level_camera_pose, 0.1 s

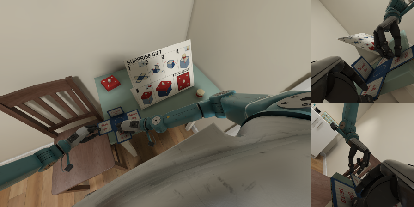R -173 606 215, -51 86 6, -86 -51 9, 10, tips 15 36 124, 21 61 125, 4 61 125. L -313 606 211, 36 82 44, -47 57 -67, 4, tips 15 -33 124, 16 -60 125, 6 -44 74. Base. Camera 627, 0 84 55, 100 0 0
R457651304449586506414449509010t500500500i500500500m500500500 L422652303536582544453557433004t500500500i500500500m500500500 B500500500

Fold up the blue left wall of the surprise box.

R458654304450587506414450510040t499470503 L422651303536582544453557432004i500499500m500500499
